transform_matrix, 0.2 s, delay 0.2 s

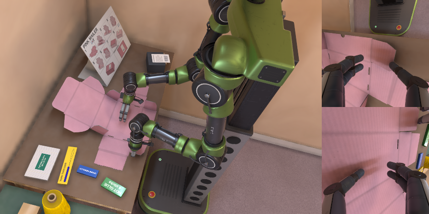R 416 -38 36, 1 56 -83, 1 83 56, 51, tips 0 -34 145, 12 34 147, -12 34 147. L 304 127 55, 0 -40 -92, 0 92 -40, 58, tips 0 40 146, 12 -35 146, -12 -35 146. Base. Camera 213 877 1372, 1 -62 -79, -97 -20 14
right matrix: -1.000 0.007 0.010 0.416 0.012 0.831 0.556 -0.038 -0.004 0.556 -0.831 0.036; gripper: 0.051; thumb: 0.000 -0.034 0.145; index: 0.012 0.034 0.147; middle: -0.012 0.034 0.147
left matrix: -1.000 0.003 0.003 0.304 0.002 0.918 -0.396 0.127 -0.004 -0.396 -0.918 0.055; gripper: 0.058; thumb: 0.000 0.040 0.146; index: 0.012 -0.035 0.146; middle: -0.012 -0.035 0.146
base: 0.000 0.000 0.000

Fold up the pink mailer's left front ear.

right matrix: -1.000 0.007 0.004 0.413 0.008 0.822 0.570 -0.038 0.000 0.570 -0.822 0.024; gripper: 0.082; thumb: 0.000 -0.065 0.144; index: 0.012 0.035 0.147; middle: -0.012 0.035 0.147
left matrix: -1.000 0.004 0.000 0.305 0.004 0.915 -0.404 0.116 -0.002 -0.404 -0.915 0.097; gripper: 0.051; thumb: 0.000 0.034 0.145; index: 0.012 -0.035 0.147; middle: -0.012 -0.035 0.147
